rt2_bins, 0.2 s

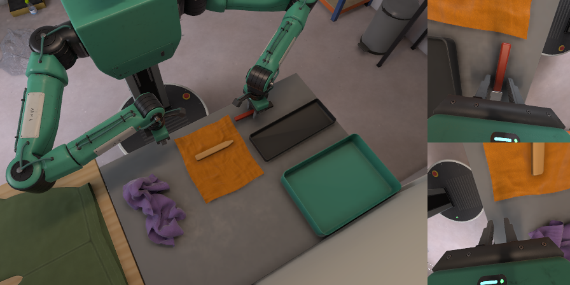R 398 -72 825, 0 0 -100, 100 -5 0, 24. L 442 301 775, 0 0 -100, -100 7 0, 38. Base. Camera 899 -113 1767, -38 19 -91, 49 87 -2

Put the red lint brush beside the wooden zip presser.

0 128 128 128 128 128 128 199 128 128 127 128 128 128 167 128 128 128
